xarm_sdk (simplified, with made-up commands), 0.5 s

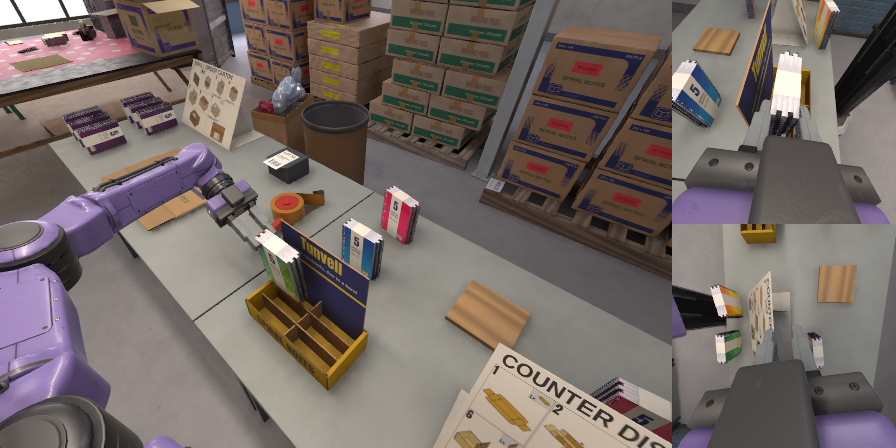R 432 -223 433, 4 42 -91, 100 -10 0, 22. L 479 382 227, -20 -84 -50, -96 28 -9, 34. Base. Head 26 43. Camera 126 37 696, 66 32 -68, 44 -90 0
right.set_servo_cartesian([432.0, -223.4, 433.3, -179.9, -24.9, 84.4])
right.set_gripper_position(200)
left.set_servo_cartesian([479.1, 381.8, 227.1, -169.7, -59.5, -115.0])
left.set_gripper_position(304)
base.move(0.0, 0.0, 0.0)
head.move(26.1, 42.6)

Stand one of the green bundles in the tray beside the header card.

right.set_servo_cartesian([431.5, -223.6, 433.5, -180.0, -24.9, 84.4])
left.set_servo_cartesian([483.7, 368.3, 212.5, -169.5, -59.8, -115.1])
left.set_gripper_position(212)
